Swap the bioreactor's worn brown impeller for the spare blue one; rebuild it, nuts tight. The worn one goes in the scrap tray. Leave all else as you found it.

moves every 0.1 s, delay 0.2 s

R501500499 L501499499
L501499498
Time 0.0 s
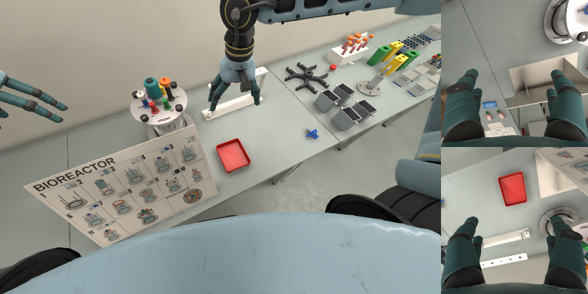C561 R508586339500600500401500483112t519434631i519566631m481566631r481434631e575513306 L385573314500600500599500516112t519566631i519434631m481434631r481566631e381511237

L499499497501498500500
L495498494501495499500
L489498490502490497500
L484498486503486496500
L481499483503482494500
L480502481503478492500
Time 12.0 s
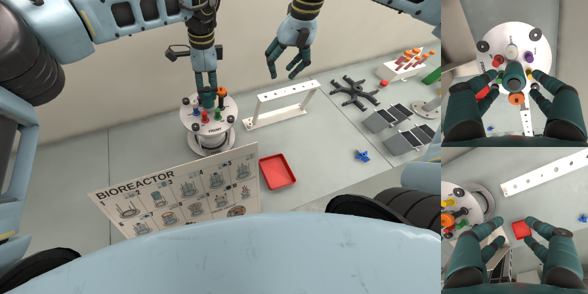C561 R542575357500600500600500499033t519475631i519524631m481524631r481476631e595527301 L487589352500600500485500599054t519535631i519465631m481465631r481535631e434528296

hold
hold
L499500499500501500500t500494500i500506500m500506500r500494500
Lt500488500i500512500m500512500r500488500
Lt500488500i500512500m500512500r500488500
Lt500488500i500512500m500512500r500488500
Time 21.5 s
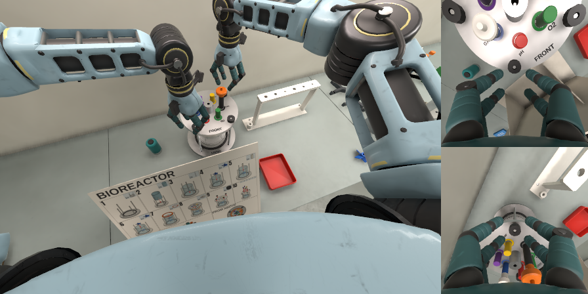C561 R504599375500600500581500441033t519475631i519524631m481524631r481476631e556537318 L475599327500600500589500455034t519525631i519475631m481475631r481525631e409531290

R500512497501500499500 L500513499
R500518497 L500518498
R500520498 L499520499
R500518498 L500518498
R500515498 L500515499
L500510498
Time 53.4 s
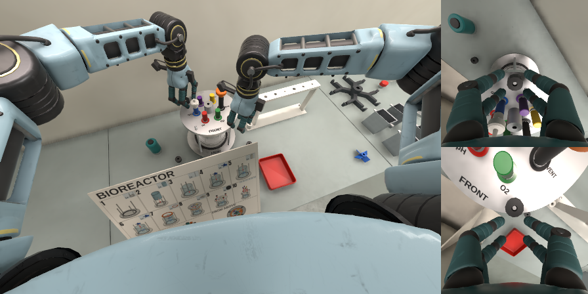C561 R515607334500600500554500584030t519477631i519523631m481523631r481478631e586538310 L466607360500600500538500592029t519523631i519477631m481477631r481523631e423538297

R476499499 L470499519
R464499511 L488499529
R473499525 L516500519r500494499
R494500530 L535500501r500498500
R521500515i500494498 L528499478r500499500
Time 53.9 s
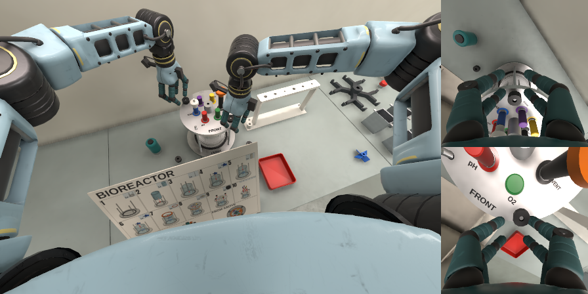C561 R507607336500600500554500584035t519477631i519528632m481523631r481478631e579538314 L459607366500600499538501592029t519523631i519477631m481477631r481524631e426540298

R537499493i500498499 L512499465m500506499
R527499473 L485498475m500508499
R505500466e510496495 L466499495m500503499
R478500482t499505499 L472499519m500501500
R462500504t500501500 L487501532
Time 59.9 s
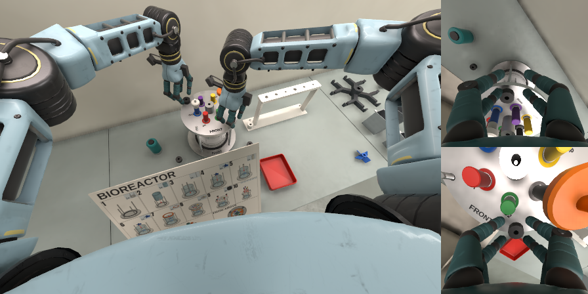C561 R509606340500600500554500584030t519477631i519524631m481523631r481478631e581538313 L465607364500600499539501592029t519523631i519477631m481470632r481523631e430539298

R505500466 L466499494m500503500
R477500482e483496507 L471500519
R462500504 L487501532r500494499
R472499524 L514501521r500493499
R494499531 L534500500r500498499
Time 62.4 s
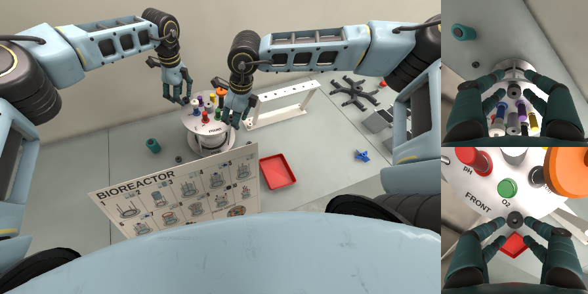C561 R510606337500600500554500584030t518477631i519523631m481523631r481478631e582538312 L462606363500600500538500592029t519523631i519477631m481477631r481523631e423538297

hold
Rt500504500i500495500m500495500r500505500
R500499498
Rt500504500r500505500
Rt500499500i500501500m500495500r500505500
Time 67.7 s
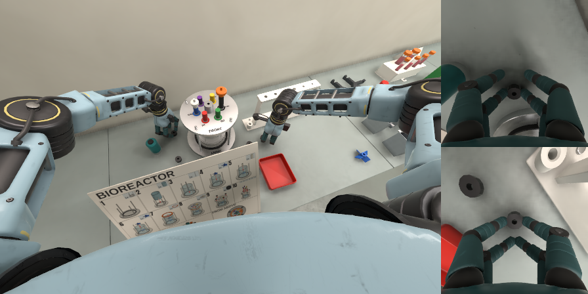C561 R551652347500600501538500593021t519482630i519519630m481507627r481495627e599556303 L440652357500600500538500592029t519523631i519477631m481481631r481518631e415560294

Rt500497500i500503500m500503500r500497500 Lt500504500i500496500m500497500r500503500
Rt500495500i500504500m500505501r500495501 Lt500503500i500498500m500497500r500503500
R499498498t500493500i500506500m500512502r500487502 L499498499
R499491498t500496500i500503500m500513503r500486503 L499491498m500497500r500503500
R499480499m500511502r500487503 L500480498m500497500r500503500
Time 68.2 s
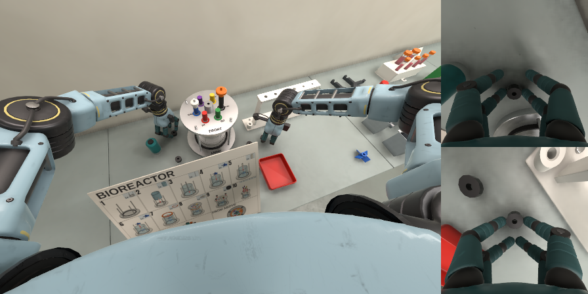C561 R551652347500600500538500592029t519478630i519523631m481511628r481491627e599556302 L440652357500600500538500592035t519526631i519475631m481478632r481521631e415560294

R500463499m500507502 L500464495500505500500t500499500r500503500
R499447499m500504501r500495501 L501449492500511500500
R495434500m500503501e508487494 L502436489500518500500e479459493
R489426502500502500500e505474496 L503428486500523500500e480455490
R479425506500512500500 L506424484500528500500
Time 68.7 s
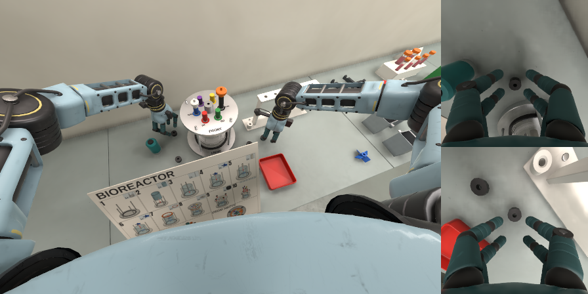C561 R551641347500600501538500592035t519475631i519525631m481523631r481477631e602551299 L440641356500600500544500590034t519525631i519475631m481475632r481524631e409551293

R469428510500524500500 L508425482501530498500
R457435513499534500500 L510438481510530489500
R449444516496539502500 L511455482519528477500
R449459516487537512500 L513472483526525466500
R454475515478533525500 L514484484529522458500
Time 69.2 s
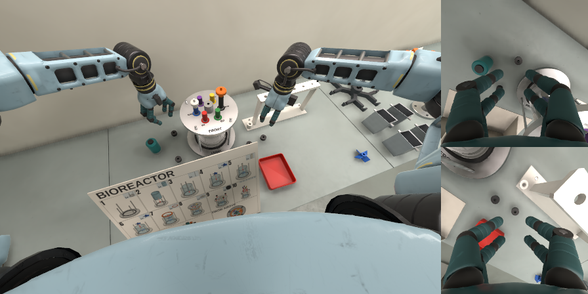C561 R540614351499600501560500580035t519475631i519525631m481525631r481476631e597542304 L443614351506600505573492568034t519525631i519475631m481475632r481525631e396537284

R460490515474530537500 L517492485529521453500
R465501515473528544500 L518498487527520451500
R470508514476527547500 L517503489525518450500
R474513513480526546500 L513506492522516451500
R481519510487520535500e504534495 L508510495517512461500
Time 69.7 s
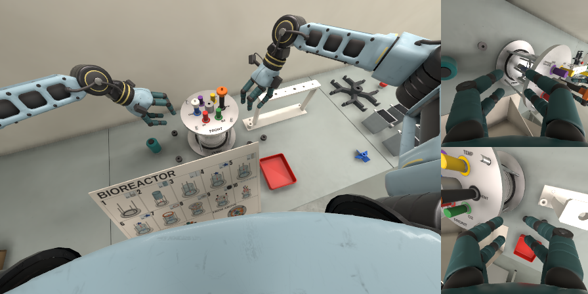C561 R523606356460589479579546542035t519475631i519525631m481525631r481476631e593549308 L452609345563574526566432532034t519525631i519475631m481475632r481525631e379553265

R488522507 L504511497512507472500
R495519503 L502509498
hold
hold
hold
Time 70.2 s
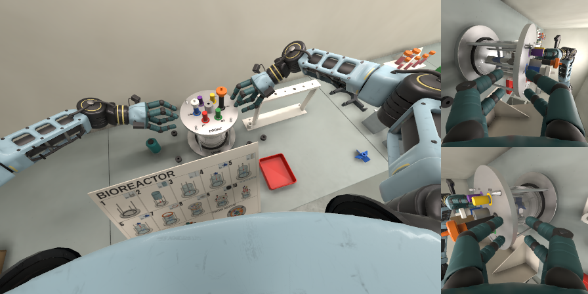C561 R515612360427565479562576518035t519475631i519525631m481525631r481476631e593558306 L455612343590536525535407510034t519525631i519475631m481475632r481525631e380569261

L501500499500500499500
R500500499
hold
L500500499
hold
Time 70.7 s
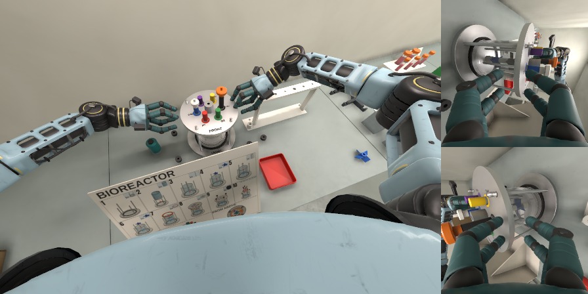C561 R515613360426564480562577518035t519475631i519525631m481525631r481476631e593559306 L456612343591534525533406510034t519525631i519475631m481475632r481525631e380569261

hold
R494499497 L506499500
R488499495 L513499502
R482499494 L519499504
R479499493 L521499505
R479499493 L521499505
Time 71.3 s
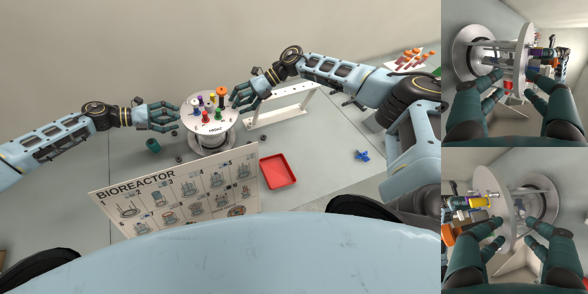C561 R512613359426564480562577518035t519475631i519525631m481525631r481476631e592559307 L458612344591534525533406510034t519525631i519475631m481475632r481525631e381570262

R481499493 L519499504e507500511
R487499495 L514499502e505499508
Le503498506
hold
hold
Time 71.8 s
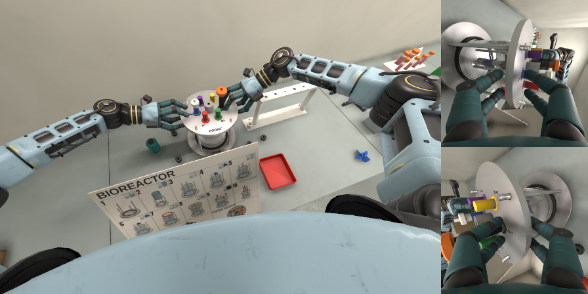C561 R506613357426564480562576518035t519475631i519525631m481525631r481476631e590559308 L465612346591534525533406510034t519525631i519475631m481475632r481525631e383570266

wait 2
L500500499t500494500i500505500m500506500r500495500
R500499498
R500498498 Lt500494500i500505500m500506500
Lt500494500i500505500m500506500r500495500
R500498499 Lt500494500i500505500m500506500r500495500
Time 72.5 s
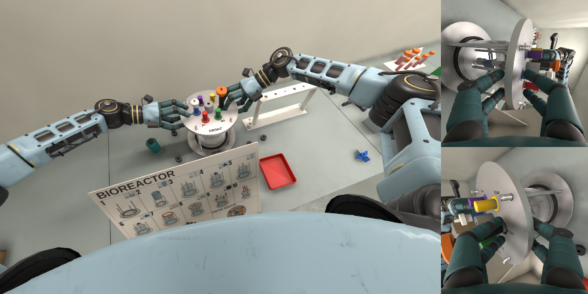C561 R505613357426564480562577518035t519475631i519525631m481525631r481476631e590559308 L465612346591534525533406510025t519520631i519478631m481479632r481521631e383570266

R500498499 L500499499t500494500i500505500m500506500r500495500
R500497499t500500501 Lt500494500i500505500m500502499r500495500
Lt500494500i500502500m500501499r500495500
Lt500494500i500500499r500495500
Lt500500499i500500499r500495500
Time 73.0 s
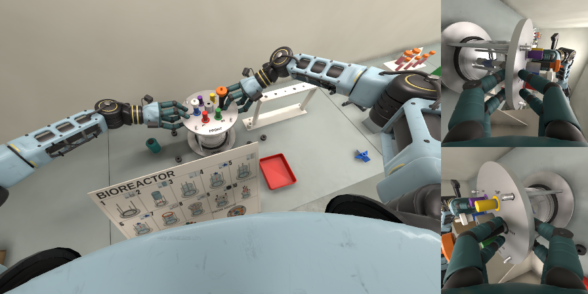C561 R505612357426564479562577517035t519475631i519526631m481526631r481476631e591559308 L465612346591534525533406510012t519512631i519484631m481484632r481515631e383570266

R500497499 Lr500495500
Ri500498500m500498499 Lt500501499i500501500r500495500
Lt500498499m500503499r500499499
Lt500488495i500517493m500519492r500484491
Ri500497500 Lt500478488i500532482m500533481r500470480
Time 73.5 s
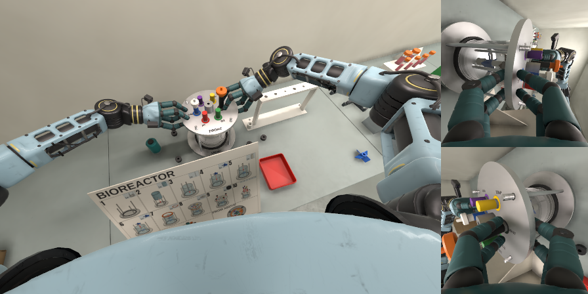C561 R505612357426564479562577517036t519475631i519527631m481527631r481476631e591559308 L465612346591534525533406510012t519511631i519482631m481483632r481510632e383570266

Ri500496500m500497500 Lt500473483i500540473m500541472r500462471
Rm500496499 Lt500475484r500464472
Ri500496499 Lt500476485r500465473
Ri500496499m500496499 Lm500540472
R500493498 L499495498
R500488498i500496499 L499490498
R500482498i500495499m500496500 L499483498
R501478498m500495499 L499478498
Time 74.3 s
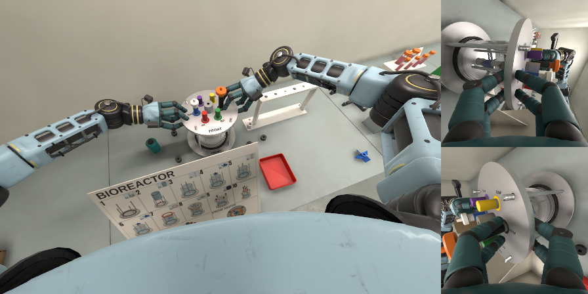C561 R505612357426564479562577517036t519475631i519526632m481526631r481476631e591558308 L465612346591534525532406510006t519507629i519484631m481484631r481507629e383570265

R501475498 L499475498
R501474498 L500474498
R500470498i500494498m500494499 L499468498
R500463498 L499462498
R501452498 L499451498t500477486i500539473m500541471r500466474
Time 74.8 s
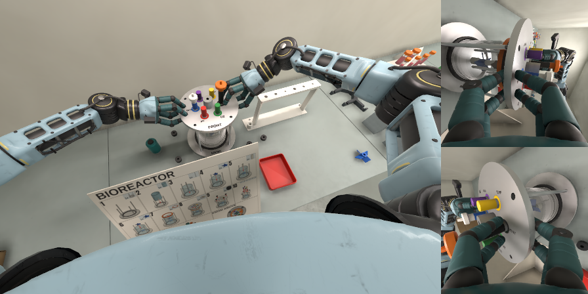C561 R505604357426564480562577517035t519475631i519526632m481526631r481476631e592555307 L465604346591534525532406509006t519507629i519484631m481484631r481506629e381566265

R501441498e501476501 L500441498
R501433497e499473501 L500434498e497482501
R501429497e497472501 L500430498e496470500
R499428497e494472502 L498429498
R494431498 L493432498
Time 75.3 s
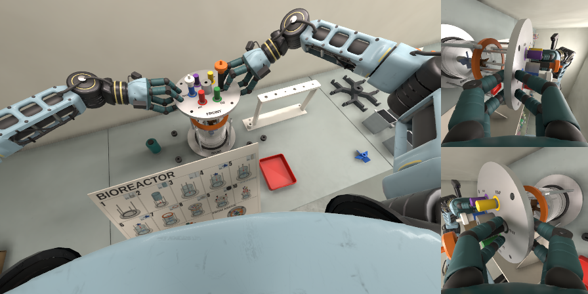C561 R505585357426564480562577517034t519475631i519525631m481525631r481476631e593547307 L465585346591534525533406510006t519507629i519484630m481484631r481506629e379558264

R477448499 L476449499
R457467500i500496499 L457468500
R441484501m500496499 L440484501
R432493501 L432493502e493497486
R430496501 L429498502
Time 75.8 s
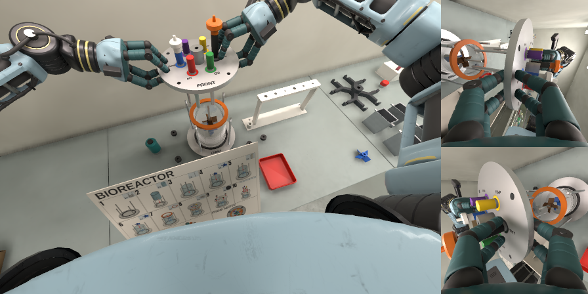C561 R497564357426564479562577517034t519475631i519525631m481525631r481476631e585539311 L457564346591534525533406509006t519507629i519484630m481484631r481507629e376550261

R431498501 L431500501r500466475
R434505500 L434506501
R440514500m500497499 L440515501
R456532500 L456532500
R474548500 L474549500
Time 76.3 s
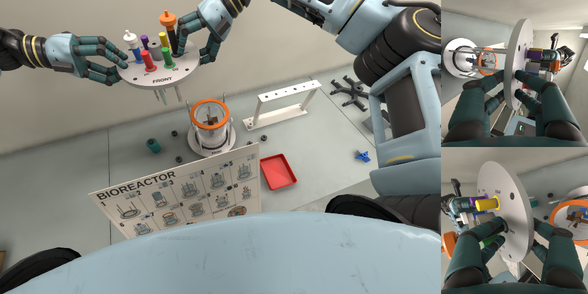C561 R471564359426564479562577518034t519475631i519525631m481525631r481476631e565539317 L431564348591534525532406509006t519507629i519484630m481484631r481506629e376551257

R490560499i500497500 L490561499
R499565499 L499566498
R502566498e496529502 L502566497e507521509
R502562497 L502563497e508519510
R501551497i500495499 L501552497
